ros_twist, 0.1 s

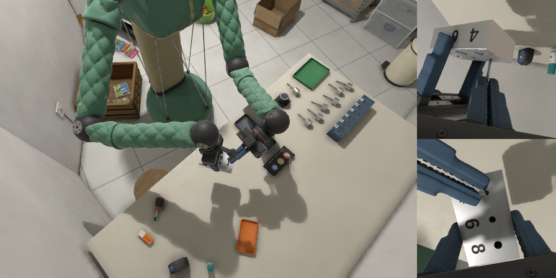R 791 -295 131, 20 15 -97, 61 -79 0, 60. L 829 -264 174, -5 -89 -46, 100 -6 1, 2. Camera 1011 -533 1021, -32 27 -91, 62 78 1

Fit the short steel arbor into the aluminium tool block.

right_twist: {linear: {x: 0.000, y: 0.000, z: 0.000}, angular: {x: 0.00, y: 0.00, z: 0.00}}
right_gripper: {position: 0.050}
left_twist: {linear: {x: 0.001, y: -0.003, z: -0.023}, angular: {x: 0.00, y: 0.00, z: 0.00}}
left_gripper: {position: 0.000}
